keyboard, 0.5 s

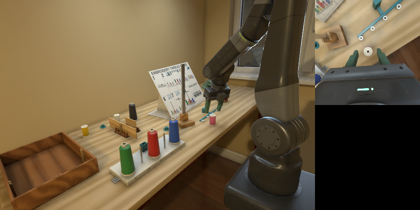R 252 336 845, -8 96 28, 96 0 27, 56. Base. Camera 419, -2 33 94, 100 7 0

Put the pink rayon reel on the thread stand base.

> f8
